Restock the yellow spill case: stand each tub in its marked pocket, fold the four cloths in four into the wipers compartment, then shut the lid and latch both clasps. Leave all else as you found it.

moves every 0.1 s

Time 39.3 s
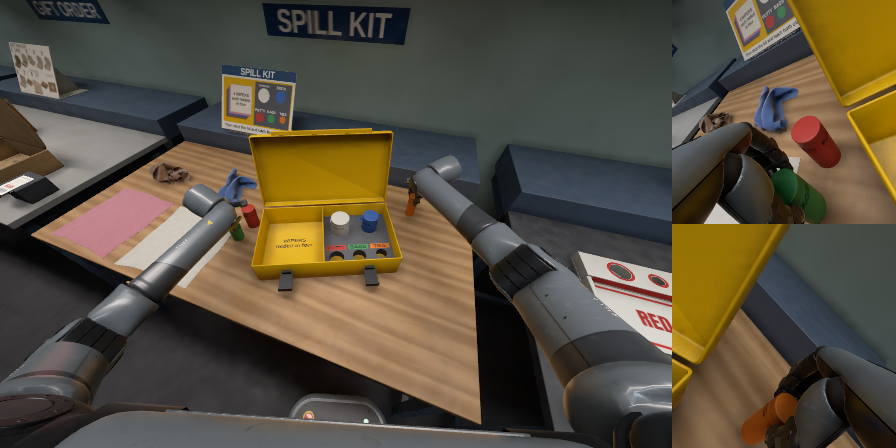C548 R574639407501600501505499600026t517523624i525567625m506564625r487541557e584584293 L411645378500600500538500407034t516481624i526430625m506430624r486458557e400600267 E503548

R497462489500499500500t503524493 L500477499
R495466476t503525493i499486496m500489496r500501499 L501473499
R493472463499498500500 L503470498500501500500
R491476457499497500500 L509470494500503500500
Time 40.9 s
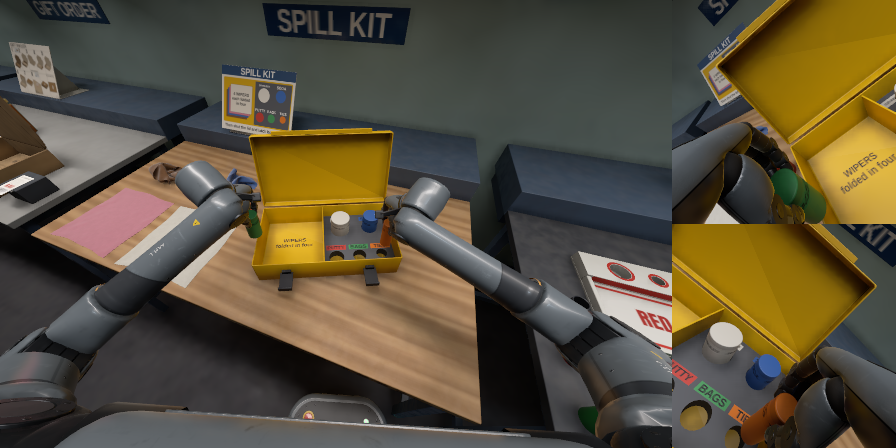C548 R540625357500600501493499600025t517523624i525566625m506564625r486543556e603596268 L441616358500600500508500400034t516481624i526430625m506430624r486458557e394596262 E503548

R500529499500499500500 L512495492500503500500
R500521499 L508497494500502500500
R500513500 L506498496500502500500t504475494m500511497
R500506500 L503499498
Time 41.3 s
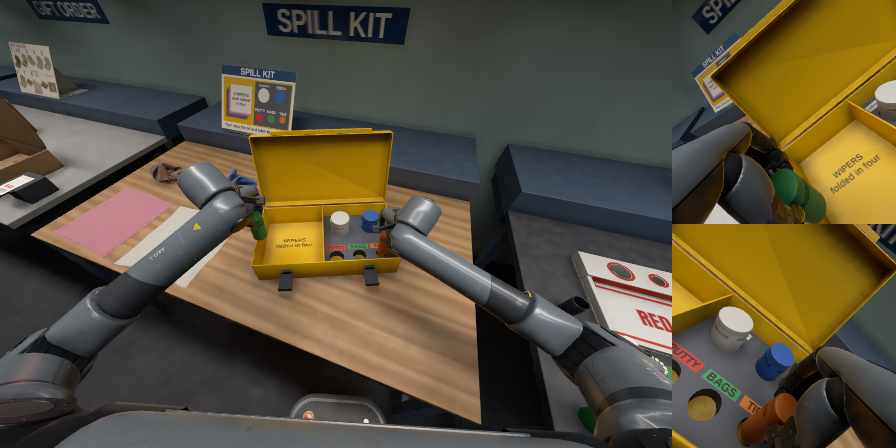C548 R540635357500600501492499600025t517523624i525566625m506564625r486543556e602599265 L445614355500600500504500400034t516481624i526430625m506430624r486458557e394596262 E503548

R500502500
hold
hold
R499503500 L500499500
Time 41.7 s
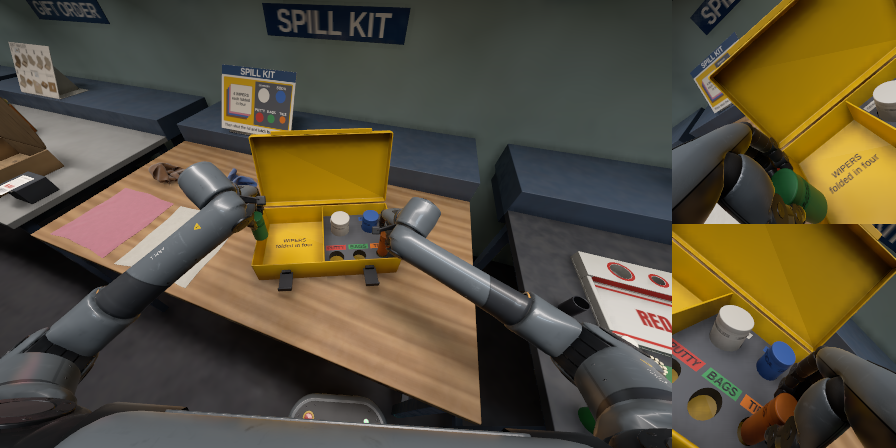C548 R540636357500600501492499600025t517523624i525566625m506564625r486543556e602599265 L445614355500600500504500400034t517481624i526430625m506431625r486458557e394596262 E503548

R499506500e500499501
R499510500
R500511500
R500513500
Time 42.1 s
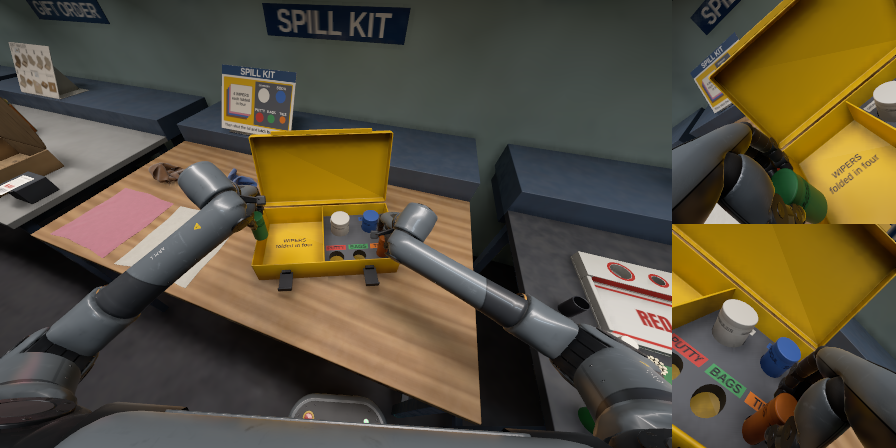C548 R540640357500600501492499600025t517523624i525566625m506564625r486543556e602600264 L446614355500600500504500400034t517481624i526430625m506431625r486458557e394596262 E503548

R500513500
R500512500
R500510500
hold
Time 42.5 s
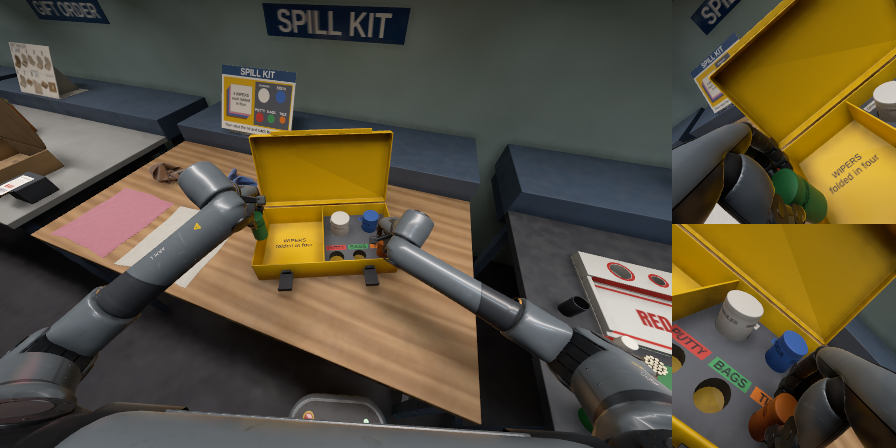C548 R540645357500600500492500600025t517523624i525566625m506564625r486543556e601601263 L446614355500600500504500400034t517481624i526430625m506431625r486458557e394596262 E503548

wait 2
Rt502513497i499493498m500495498
Rt500501500i500499500m500499500
Rt500499500i500501500m500501500
Rt500499500i500502500m500502500
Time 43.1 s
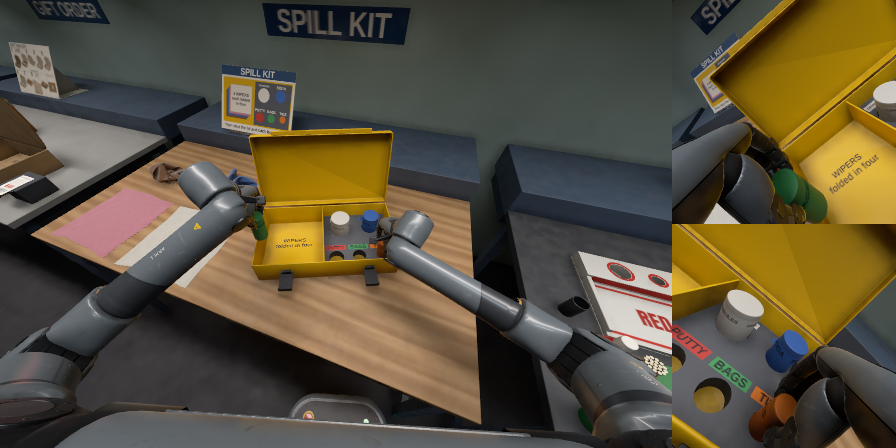C548 R540645357500600501492499600029t517521624i525568625m506565625r486543556e601601263 L446614355500600500504500400034t517481624i526430625m506431625r486458557e394596262 E503548

Rt500499500i500502500m500502500
Rt500498500i500503500m500503500
Rt500493500i501508500m500510500r500499504
Rt500494500m500510500r500499505
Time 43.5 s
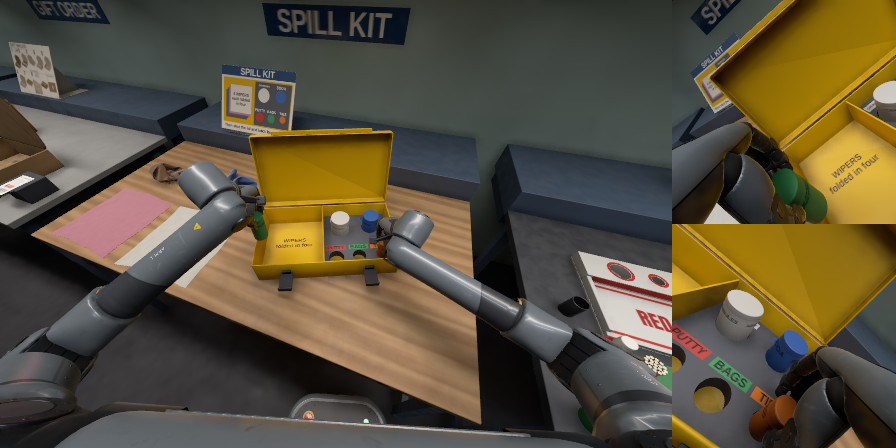C548 R540645357500600501492499600040t517517624i526574625m506573625r487542558e601601263 L446614355500600500504500400034t517481624i526430625m506431625r486458557e394596262 E503548

Rt500498500r500499505
Rr500499506
Rr500499505
Rr500499504
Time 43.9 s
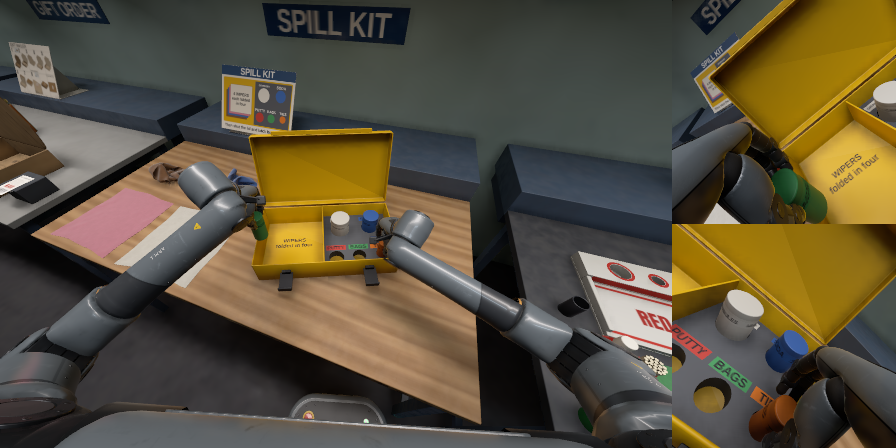C548 R540645357500600501492499600044t517516624i526577625m506577625r487540565e601601263 L445614355500600500504500400034t517481624i526430625m506431625r486458557e394596262 E503548

hold
Lt502475493i499513496
hold
hold
R500498500 L505500500500501500500
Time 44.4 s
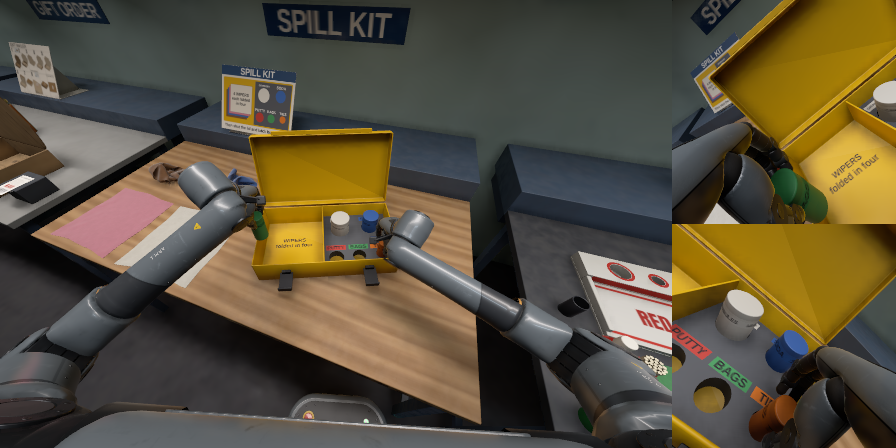C548 R540645357500600501492499600044t517516624i526577625m506577625r487540566e601601263 L445614355500600500504500400034t517480623i526430625m506430625r486458557e394596262 E503548

R500495500 L511500500500502500500
R500492500 L518499501500503500500
R500489500 L523500501500504500500
R500486500 L527500501500505500500
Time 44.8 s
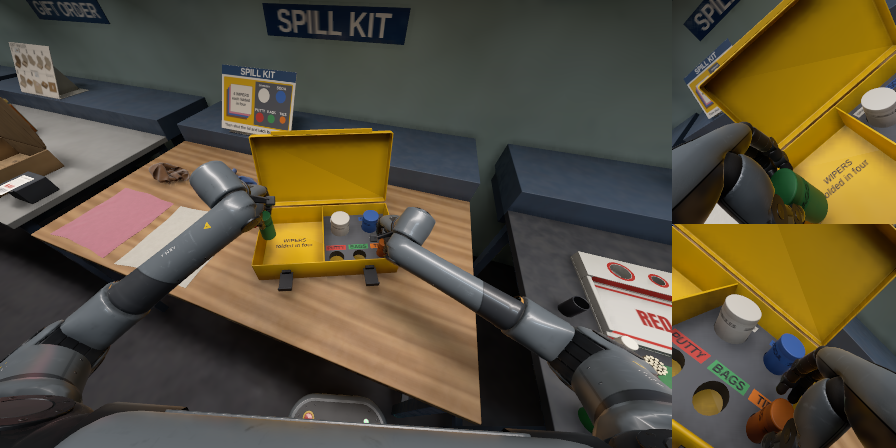C548 R539642357500600501493499600044t517516624i526577625m506577625r487540566e601600264 L453614355500600500499500400034t517480623i526430625m506430625r486458557e397597266 E503548

R500483500 L529500501500506500500
R501480499 L530499501500506500500
R503477499 L531499501500506499500
R507476497 L531499501500505499500
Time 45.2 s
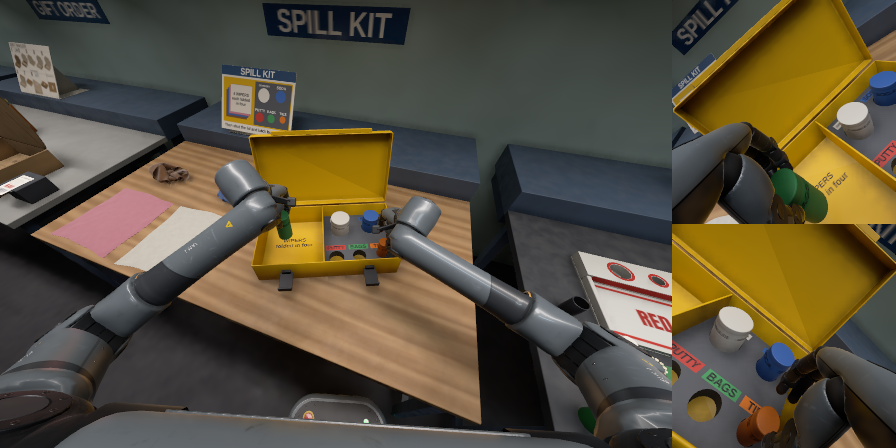C548 R540634357500600501492499600044t517516624i526577625m506577625r487540566e603598265 L466614356500600500491500400034t517480623i526430625m506430625r486458557e402598272 E503548

R512477495500498500500e513487499 L530500501500505500500
R518480493500497500500 L530500501500506500500
R524484492500497500500 L530499500500506500500
R527489491499497500500 L530499500500505499500
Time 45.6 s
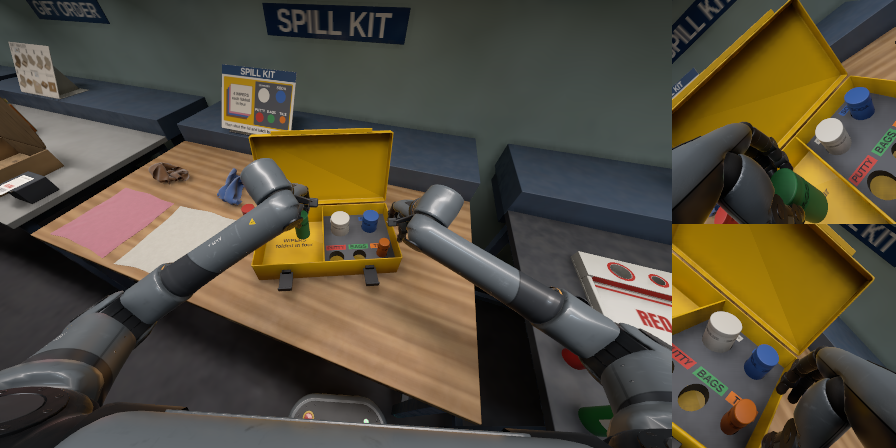C548 R548625354500600501489499599044t517516624i526577625m506577625r487540566e610593262 L479614356500600500482499402034t517480623i526430625m506430625r486458557e409599278 E503548

R528492490499496500500 L530499500501505499500
R528493490500496500500 L530500501501505500500
R528493490500497500500 L531500500500505500500
R528493490500497500500 L531500499500505500500
